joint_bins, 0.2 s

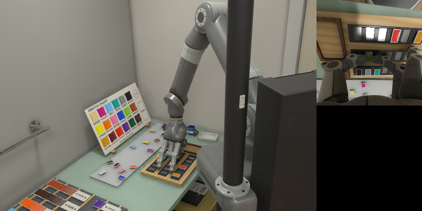R joints -3 43 13 118 -23 26 -112, 497 127 29, -4 4 -100, -69 73 5, 11, tips 0 -19 158, 30 109 169, 0 15 160, -30 109 169. Torso joints 773. Base. Camera -659 500 843, 88 -23 -41, -28 -96 -6

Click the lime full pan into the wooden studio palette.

127 131 127 127 128 126 129 0 128 129 128 128 127 129 128 127 127 128 124 130 128 128 128 128
